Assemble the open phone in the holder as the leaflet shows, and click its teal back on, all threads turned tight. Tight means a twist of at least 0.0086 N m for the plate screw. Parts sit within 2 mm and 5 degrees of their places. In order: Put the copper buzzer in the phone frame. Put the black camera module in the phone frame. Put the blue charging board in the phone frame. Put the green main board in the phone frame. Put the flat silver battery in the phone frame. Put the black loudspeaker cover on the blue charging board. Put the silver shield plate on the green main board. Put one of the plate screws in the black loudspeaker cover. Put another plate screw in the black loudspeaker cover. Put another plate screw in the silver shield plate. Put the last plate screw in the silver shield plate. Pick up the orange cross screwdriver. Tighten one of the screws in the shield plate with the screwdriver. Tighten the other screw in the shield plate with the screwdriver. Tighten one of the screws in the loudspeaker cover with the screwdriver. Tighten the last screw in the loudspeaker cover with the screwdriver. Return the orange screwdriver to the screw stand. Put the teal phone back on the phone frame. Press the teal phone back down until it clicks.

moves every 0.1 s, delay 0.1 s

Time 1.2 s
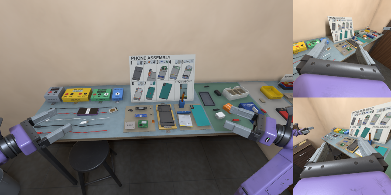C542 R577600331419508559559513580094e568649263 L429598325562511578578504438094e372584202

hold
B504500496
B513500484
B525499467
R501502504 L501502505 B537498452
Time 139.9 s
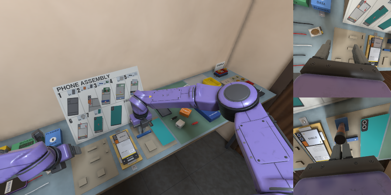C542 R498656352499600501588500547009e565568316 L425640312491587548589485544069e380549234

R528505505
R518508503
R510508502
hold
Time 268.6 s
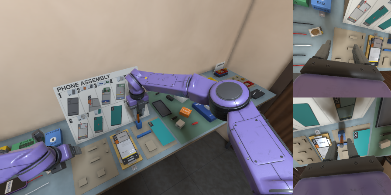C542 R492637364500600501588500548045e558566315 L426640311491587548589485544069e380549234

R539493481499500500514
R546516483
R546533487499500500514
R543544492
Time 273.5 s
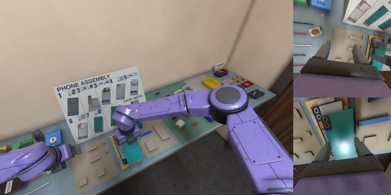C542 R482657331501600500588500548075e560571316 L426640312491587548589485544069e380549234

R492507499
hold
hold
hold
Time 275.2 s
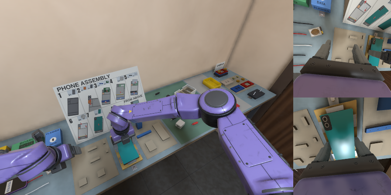C542 R477659333500600500588500548075e553574316 L425640312491587548589485544069e380549234

R500500500500500500507
hold
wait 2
R500498500
R500496500
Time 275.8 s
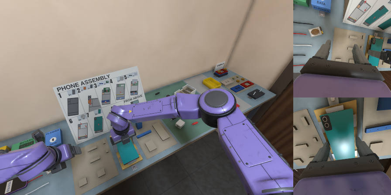C542 R477659333500600500588500548082e553574316 L426640312491587548589485544069e380549234

R500494500500500500480
R500495500
R500496500
hold
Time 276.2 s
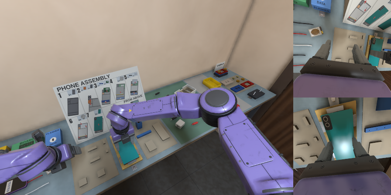C542 R477658333500600500588500548062e553573316 L426640312491587548589485544069e380549234

hold
R500500500500500500478
hold
hold
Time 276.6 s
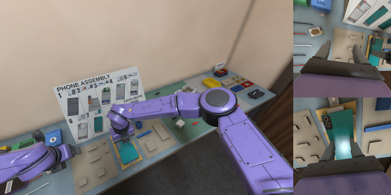C542 R477657333500600500588500548039e553573316 L426640311491587548589485544069e380549234

hold
R500500500500500500490
hold
R500501500
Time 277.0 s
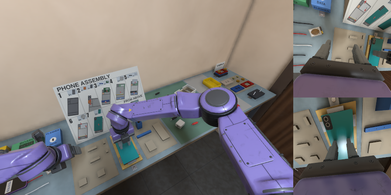C542 R477657333500600500588500548030e553573316 L426640312491587548589485544069e380549234

hold
R500502500
hold
hold
hold
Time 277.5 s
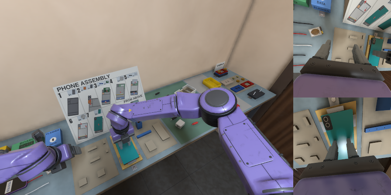C542 R477658333500600500588500548030e553574316 L426640312491587548589485544069e380549234

hold
R500502499
R500505499
R500507500
R500507500
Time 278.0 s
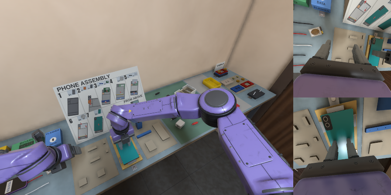C542 R477659333500600500588500548030e553574316 L426640312491587548589485544069e380549234

R500509500
R501512500
R501514500
R501515501
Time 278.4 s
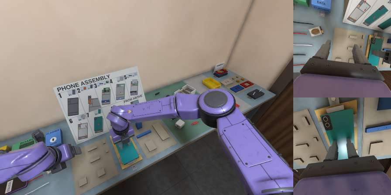C542 R476659334500600500588500548030e553575316 L425640312491587548589485544069e380549235

R501518501
R501520501
R501522501
R500502502
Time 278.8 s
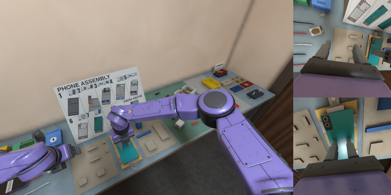C542 R476660334500600500588500548030e552575317 L425640312491587548589485544069e379549235

hold
hold
R500502501
hold
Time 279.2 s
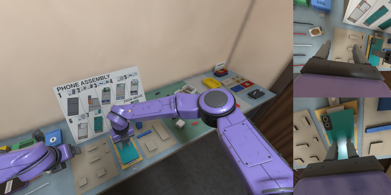C542 R476659333500600499588500548030e553574316 L426640312491587548589485544069e380549234

hold
R501499500
R501495500
R501489500
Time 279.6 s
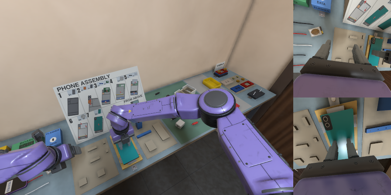C542 R476659333500600500588500548030e553574316 L426640312491587548589485544069e380549234

R500483499
R500480499
R500482500
R500487500
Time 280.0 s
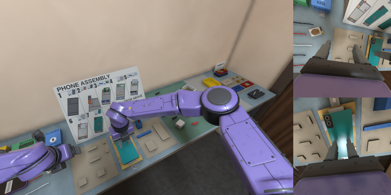C542 R477653333500600500588500548030e554571316 L425640312491587548589485544069e380549234

hold
hold
hold
hold
R502499499502500501504
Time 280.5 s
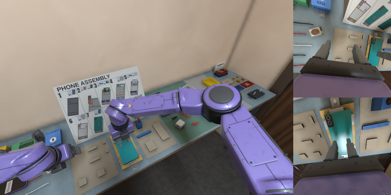C542 R477651333500600500588500548030e554570315 L426640312491587548589485544069e380549234

R504497499504500503510
R506494498507500506500
R507492497509499508507
R507490497512499511500
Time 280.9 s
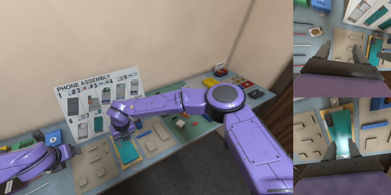C542 R478651333497600503588501548040e557569316 L426640311491587548589485544069e380549234

R508490497514500512507
R508489497515500514500
R508489496516500514507
R508488496516500515500
